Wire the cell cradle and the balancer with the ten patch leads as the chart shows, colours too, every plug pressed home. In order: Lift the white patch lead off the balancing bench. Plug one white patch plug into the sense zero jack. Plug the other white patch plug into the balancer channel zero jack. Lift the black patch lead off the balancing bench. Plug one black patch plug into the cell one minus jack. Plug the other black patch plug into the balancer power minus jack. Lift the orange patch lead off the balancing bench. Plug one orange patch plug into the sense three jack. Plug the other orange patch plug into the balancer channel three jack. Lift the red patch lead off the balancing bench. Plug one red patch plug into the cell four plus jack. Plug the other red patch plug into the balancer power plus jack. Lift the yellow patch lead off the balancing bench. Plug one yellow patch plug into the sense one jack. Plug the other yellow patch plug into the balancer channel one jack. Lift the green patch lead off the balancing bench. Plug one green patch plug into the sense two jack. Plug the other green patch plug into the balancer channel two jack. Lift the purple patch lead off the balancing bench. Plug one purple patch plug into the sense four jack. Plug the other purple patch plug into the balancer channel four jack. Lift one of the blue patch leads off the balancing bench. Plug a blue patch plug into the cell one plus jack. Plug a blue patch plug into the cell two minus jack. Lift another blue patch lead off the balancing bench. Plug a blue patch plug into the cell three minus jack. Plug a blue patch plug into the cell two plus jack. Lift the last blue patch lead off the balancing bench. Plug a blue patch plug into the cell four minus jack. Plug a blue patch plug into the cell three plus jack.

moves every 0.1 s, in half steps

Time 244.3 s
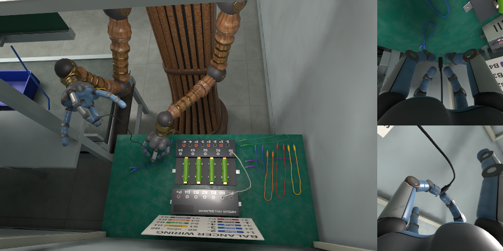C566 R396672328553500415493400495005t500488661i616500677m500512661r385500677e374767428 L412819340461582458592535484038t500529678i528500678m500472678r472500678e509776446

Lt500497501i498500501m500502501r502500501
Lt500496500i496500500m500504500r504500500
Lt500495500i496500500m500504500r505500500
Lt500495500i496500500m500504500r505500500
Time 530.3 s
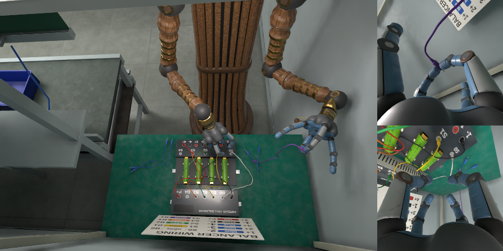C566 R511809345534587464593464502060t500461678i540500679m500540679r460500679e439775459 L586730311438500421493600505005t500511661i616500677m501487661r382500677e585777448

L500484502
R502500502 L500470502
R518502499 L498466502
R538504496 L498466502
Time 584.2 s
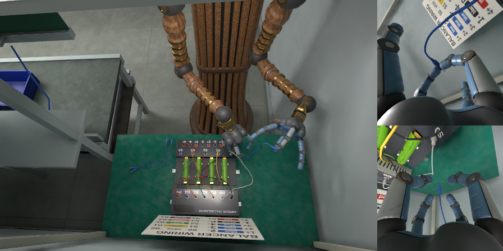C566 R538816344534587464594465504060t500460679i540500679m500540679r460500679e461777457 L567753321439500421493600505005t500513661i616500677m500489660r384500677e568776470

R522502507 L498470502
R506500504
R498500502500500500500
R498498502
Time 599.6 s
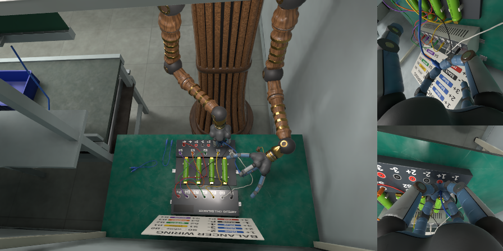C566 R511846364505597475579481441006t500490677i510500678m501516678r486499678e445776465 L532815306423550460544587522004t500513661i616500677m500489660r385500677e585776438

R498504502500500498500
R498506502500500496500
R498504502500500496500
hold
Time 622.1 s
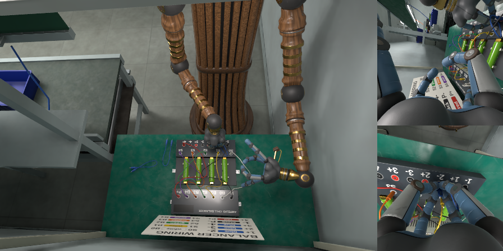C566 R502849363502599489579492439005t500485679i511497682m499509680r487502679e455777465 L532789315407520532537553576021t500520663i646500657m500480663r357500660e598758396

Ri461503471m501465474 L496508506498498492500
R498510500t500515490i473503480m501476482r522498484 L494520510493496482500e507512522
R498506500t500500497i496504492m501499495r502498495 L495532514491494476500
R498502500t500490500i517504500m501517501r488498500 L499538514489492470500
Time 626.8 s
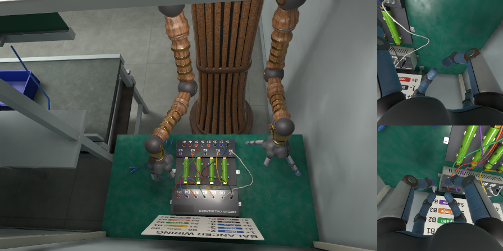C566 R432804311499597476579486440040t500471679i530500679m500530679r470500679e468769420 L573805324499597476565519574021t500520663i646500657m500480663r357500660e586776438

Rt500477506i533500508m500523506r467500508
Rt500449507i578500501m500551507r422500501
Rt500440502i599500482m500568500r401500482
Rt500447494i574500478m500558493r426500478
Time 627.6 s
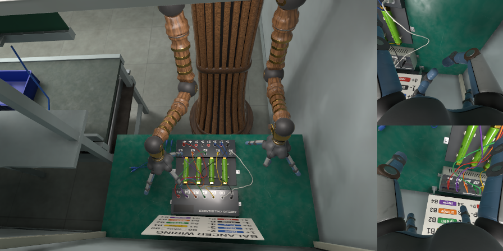C566 R432804311499597476579486440195t500390679i640500663m500609679r360500662e468769420 L573805324499597476565519574021t500520663i646500657m500480663r357500660e586776438

Rt500500499r494500495
Lt500506505i497500503m500494505r498500499
Lt500528516i488500510m500471516r508500506
Lt500557520i475500517m500444520r522500514
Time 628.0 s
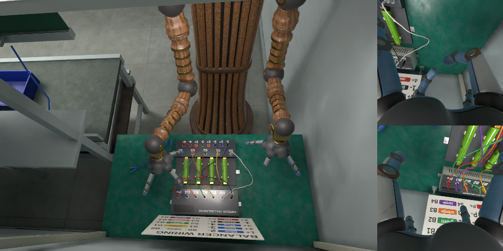C566 R432804311499597476579486440195t500390678i646500657m500610679r354500657e468769420 L573805324499597476565519574038t500529670i643500660m500471669r358500661e586776438

Lt500569512i470500517m500425511r530500517
Lt500559500i475500512m500443501r525500513
Lt500535495m500463495
hold
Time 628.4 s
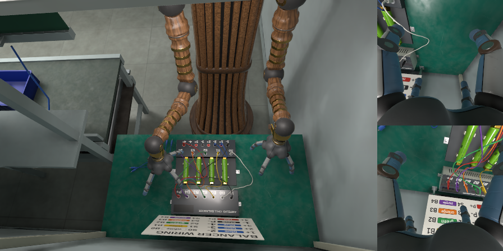C566 R432804311499597476579486440195t500390678i646500657m500610679r354500657e468769420 L573805324499597476565519574188t500605681i612500678m500398681r388500678e586776438

hold
R500498502500520496500t500502500m500498500e512496491 L500498502500516496500t500498499i498500500m500499499r502500500
R500498502500542490500t500508500m500493500 L500498502500536490500t500489500i493500501m500506500r508500500
R502498502499564484500t500513500m500488500 L500500502499554486500t500487500i488500500m500511500r512500500
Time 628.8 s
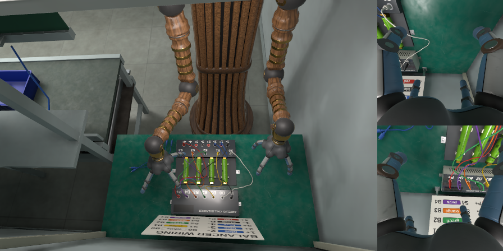C566 R432804311499597476568483428194t500394679i646500657m500607679r354500657e469769420 L573805324499597476575517564192t500605679i607500679m500393679r393500679e586776437

R500498502499582480500t500511500m500488500 L500500502499568484500t500490500i488500500m500511500r511500500
R500498502499588478500t500508500m500488500 L500498502499574482500t500494499i490500499m500510499r511500499
R500498502499588478500t500505500m500488500e525490487 L500498502499572482500t500496500i489500500m500510500r511500500
R500498502499588478500t500505500m500488500 L500498502499558486500t500496500i489500500m500511500r511500500
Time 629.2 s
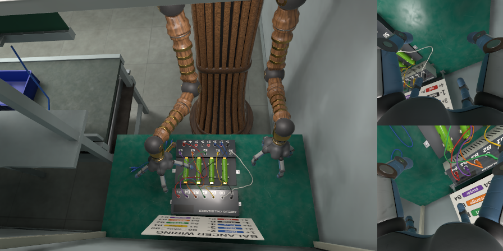C566 R432804311499597476505476403165t500407679i646500657m500591679r354500657e473767418 L573805324498597476599505515166t500594679i593500679m500408679r408500679e587775437

R500498502499588478500t500506500m500488500 L500498502500540490500t500494500i488500500m500512500r512500500
R500498502499588478500t500507500m500488500 L500500504500520494500t500493500i488500500m500511500r511500500
R500498504499588478500t500508500m500488500e533488484 L500500504498506498500t500492500i488500500m500511500r511500500
R500498504499588478500t500508500m500488500 L500498502t500492500i488500500m500512500r512500500
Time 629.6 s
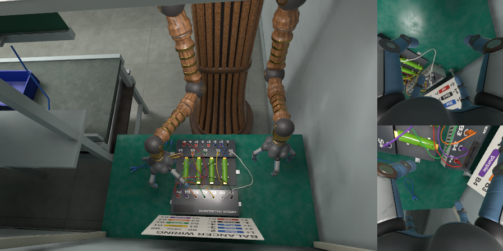C566 R432804311499597476438480424142t500415679i646500657m500576679r354500657e479766416 L573805324499597476600500495145t500586679i578500679m500421679r422500679e587776438

R502498502499588478500t500508500m500488500 Lt500491500i488500500m500512500r512500500
R500498502499588478500t500508500m500488500 Lt500491500i488500500m500512500r512500500
R500498502499584480500t500509500m500488500e541478476 Lt500491500i488500500m500512500r512500500
R500498502499568484500t500509500m500488500 Lt500491500i488500500m500512500r512500500
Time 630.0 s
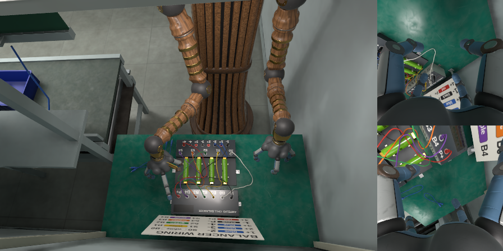C566 R432804311499597475402495482117t500425679i646500657m500562679r354500657e488762413 L573805324499597476600500495119t500574679i564500679m500436679r436500679e587776438

R500498502499548488500t500510500m500488500 Lt500489500i488500500m500512500r512500500
R500498502500526494500t500512500m500488500 Lt500488500i488500500m500512500r512500500
Rt500512500m500488496 Lt500488500i488500500m500513500r513500500
Rt500512500m500488491 Lt500488500i488500500m500513500r513500500
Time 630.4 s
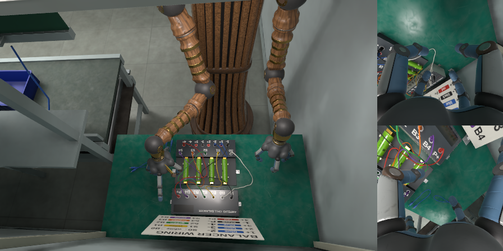C566 R432804310499597475400500506089t500439679i646500657m500548678r354500657e491760411 L573805324499597476600500495090t500560679i549500679m500450679r450500679e587776438

Rt500512500m500489489 Lt500488500i488500500m500513500r513500500
Rt500512499m500488488 Lt500488500i487500500m500513500r513500500
Rt500512494m500488492 Lt500488500i488500500m500512500r512500500
Rt500511490m500489496 Lt500488500i494500500m500506500r506500500
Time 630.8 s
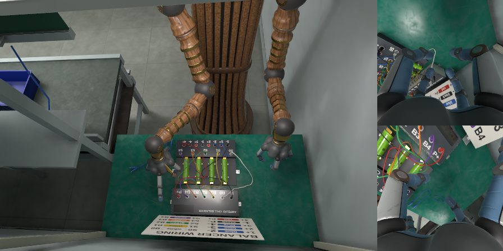C566 R432804310499597475400500505058t500455677i646500657m500532664r354500657e491760411 L573805324499597476600500495060t500545679i535500679m500465680r466500679e586776438

Rt500510488 Lt500488500i495500500m500505500r505500500 B500495500
Rt500512490m500494499 Lt500494500i498500499m500503499r503500499 B500485500
Rt500510494m500494499 Lt500496498i489500496m500510496r510500496 B500473500
R488502505t500508497 Lt500497500i499500500m500501500r501500500 B501462500
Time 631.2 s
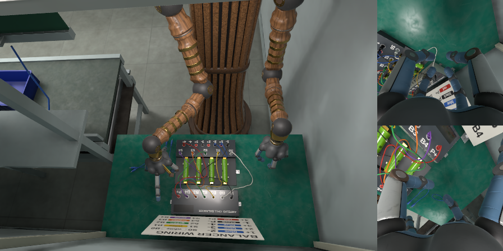C566 R427804311498597475400499505034t500470664i646500657m500523663r354500657e485760411 L568805324498597476600501495043t500534679i529500678m500472678r472500678e580776438

Rt500505499m500497500 Lt500496499i496500499m500504499r504500499 B501452500
Rt500504500 Lt500491497i490500495m500510495r510500495 B501446499
Rt500504500 Lt500498501i503500501m500497501r497500501 B500443499
Rt500501500 Lt500500501 B500442500
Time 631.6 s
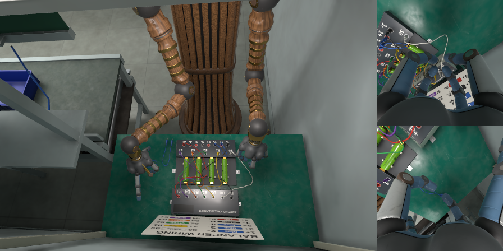C566 R401804312499597475400500505026t500476663i646500657m500521663r354500657e461760412 L542805325499597476600500495029t500527677i521500675m500479675r479500675e557776439

Rt500504497i497500503m500493496r503500502 B501444500
Rt500504500i500500501m500499500r501500500 B501449500
Rt500503498i498500502m500496497r501500501 B501457499
Rt500499502i501500499m500503502r498500498 B500466499
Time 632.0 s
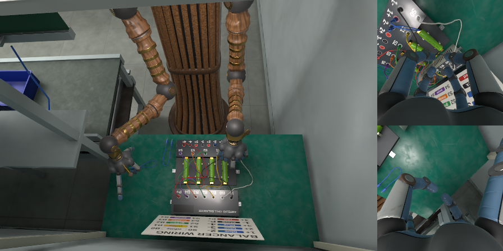C566 R378804313499597475400501505018t500480662i645500658m500518661r355500658e438760413 L519805326499597476600500495039t500529678i530500679m500471679r471500679e534776440

Rt500500501 B500477500
Ri504500496 B500489500
hold
Ri504500496
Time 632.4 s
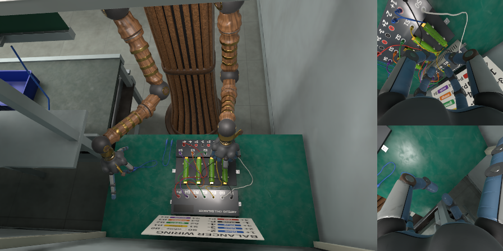C566 R372804314499597475400500505021t500479663i643500661m500520663r354500657e432760414 L513805327499597476600500495039t500529678i530500679m500471679r471500679e527776440

Ri503500497
hold
hold
Ri503500497
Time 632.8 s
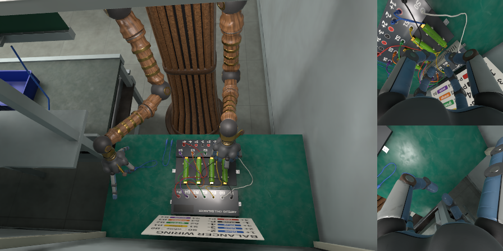C566 R373804313499597475400500505021t500480663i642500661m500520663r354500657e432760414 L514805326498597476600500495039t500529678i530500679m500471679r471500679e528776440

hold
hold
Ri503500497
hold
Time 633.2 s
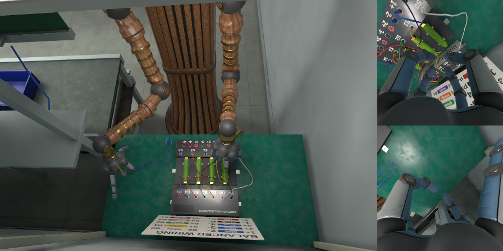C566 R373804313499597475400500505021t500480663i640500662m500520663r354500657e432760414 L513805327499597476600500495039t500529678i530500679m500471679r471500679e528776440

Ri503500497e486504501
R498498502i506500494e468514510
Re459518514
Re459518514
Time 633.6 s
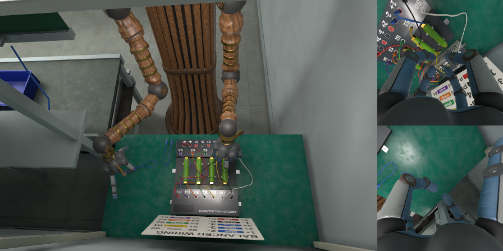C566 R373804313498597476400500505021t500480663i640500663m500520663r354500657e426763416 L513805327498597476600500495039t500529678i530500679m500471679r471500679e528776440

Re461516514
Re463512512
Re464510510
Re466510510
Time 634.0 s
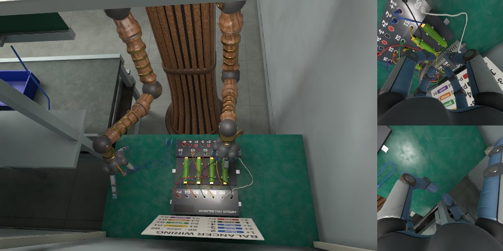C566 R373804313498597476400500505021t500480663i640500663m500520663r354500657e418767420 L513805327498597476600500495039t500529678i530500679m500471679r471500679e528776440

Re468508508
Re470506507
Re470506505
Re472504505
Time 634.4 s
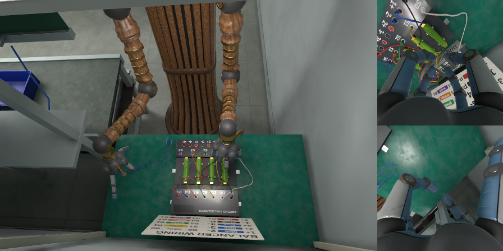C566 R373804313499597476400500505021t500480663i640500663m500520663r354500657e411769423 L513805327498597476600500495039t500529678i530500679m500471679r471500679e528776440

Re476502503
hold
hold
hold
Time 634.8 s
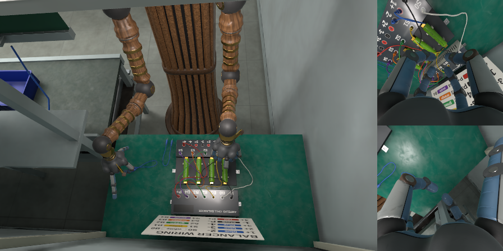C566 R373804313499597476400500505021t500480663i640500663m500520663r354500657e408769424 L513805327499597476600500495039t500529678i530500679m500471679r471500679e528776440

R502504502500492500500
R502508504500482502500
R502512506502474504500
R502516506502468504500
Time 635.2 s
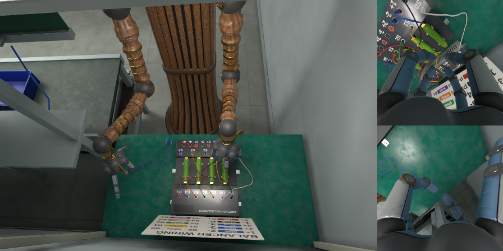C566 R373806314500597476400499493021t500480663i640500663m500520663r354500657e407769424 L513805327499597476600500495039t500529678i530500679m500471679r471500679e528776440

R502520504502466504500
R502520506502464504500
R502518508502464504500
R502518508502464504500
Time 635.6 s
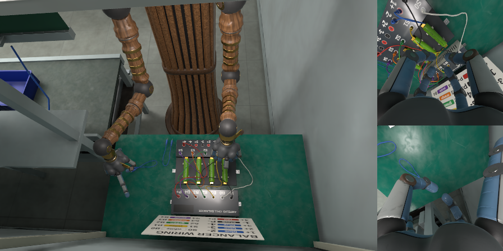C566 R374811315503598479406496465021t500480663i640500663m500520663r354500657e405770425 L513805327499597476600500495039t500529678i530500679m500471679r471500679e528776440

R500518508502464504500
R500520510502466504500
R498520510502466504500
R498518510502464504500
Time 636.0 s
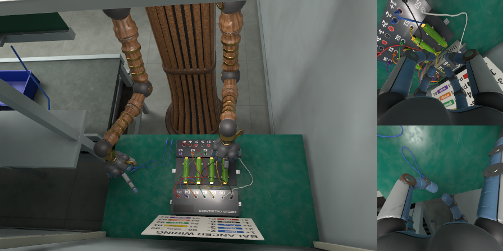C566 R374816316506598482420494441021t500480663i640500663m500520663r354500657e404770425 L513805327499597476600500495039t500529678i530500679m500471679r471500679e528776440

R498518510502464504500
R496518510502466504500
R496518510502466506500
R496520510502464506500
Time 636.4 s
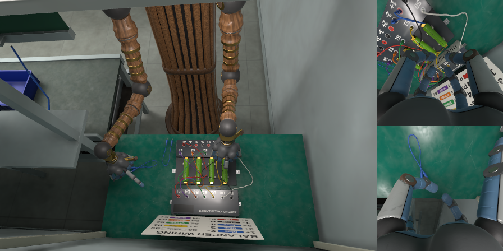C566 R373820318507599486440493421021t500480663i640500663m500520663r354500657e402770425 L513805327499597476600500495039t500529678i530500679m500471679r471500679e528776440

R492520510502464504500
R492518510502464504500
R492518510502466504500
R492518510502466504500
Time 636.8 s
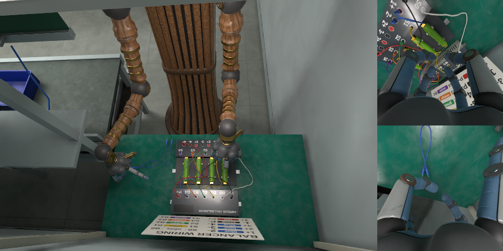C566 R371825320507599490465493407021t500480663i640500663m500520663r354500657e401770425 L513805327499597476600500495039t500529678i530500679m500471679r471500679e528776440

R492518510502464504500
R490518510502464506500
R488516509502466506500
R488518509502466504500
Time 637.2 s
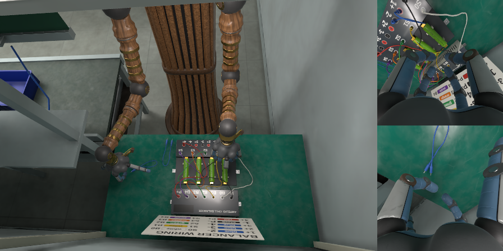C566 R369829322506600494493494400021t500480663i640500663m500520663r354500657e399770425 L513805327499597476600500495039t500529678i530500679m500471679r471500679e528776440

R488518509502464504500
R488518509502464506500
R486518509502466506500
R486516509502466504500
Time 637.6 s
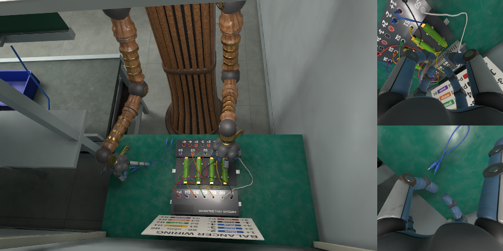C566 R366834324504600497521496402021t500480663i640500663m500520663r354500657e398770425 L513805327499597476600500495039t500529678i530500679m500471679r471500679e528776440

R486516507502464504500
R484520507502466506500
R486540507502470506500
R490558504502476504500
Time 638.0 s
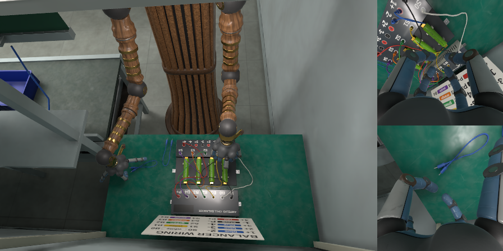C566 R363840325501600500546500411021t500480663i640500663m500520663r354500657e396769424 L513805327499597476600500495039t500529678i530500679m500471679r471500679e528776440

R494560502500486502500
R500550502
R502526502
R500506502
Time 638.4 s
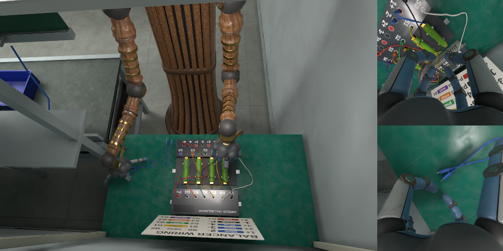C566 R362851325500600500552500414021t500480663i640500663m500520663r354500657e396769423 L513805326499597476600500495039t500529678i530500679m500471679r471500679e528776440

hold
hold
hold
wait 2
R500496502
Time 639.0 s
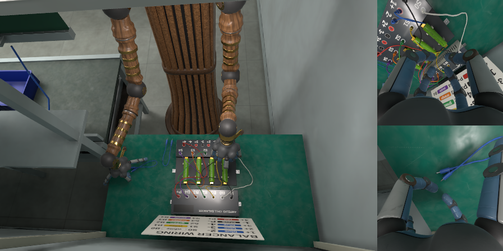C566 R362852325500600500551500414021t500480663i640500663m500520663r354500657e396769424 L513805327499597476600500495039t500529678i530500679m500471679r471500679e528776440

hold
hold
hold
R500520502
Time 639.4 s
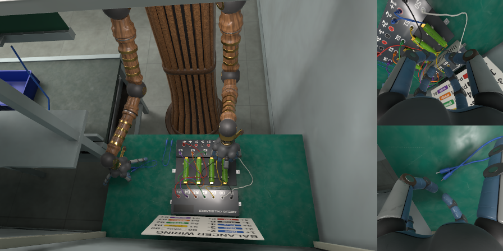C566 R362852325500600500551500414021t500480663i640500663m500520663r354500657e396769424 L513805327499597476600500495039t500529678i530500679m500471679r471500679e528776440

R500540504500502500500
R500544502
R500542502
R500532504
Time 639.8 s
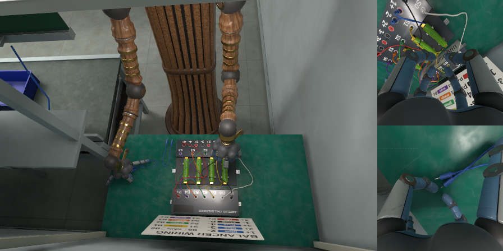C566 R362862325500600501551500414021t500480663i640500663m500520663r354500657e395768422 L513805327499597476600500495039t500529678i530500679m500471679r471500679e528776440

R502520504
R506510506498502500500
R515506511
R521504515500500500500
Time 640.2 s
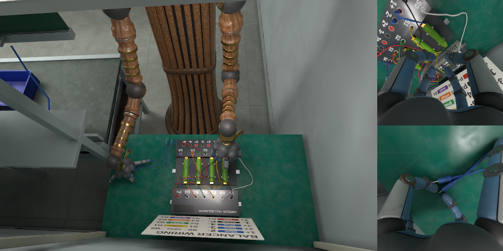C566 R364865327500600500550500413021t500480663i640500663m500520663r354500657e395769423 L513805327499597476600500495039t500529678i530500679m500471679r471500679e528776440

R525500515i507500493
R527498515i508500492
R525500515
R512498509i504500497
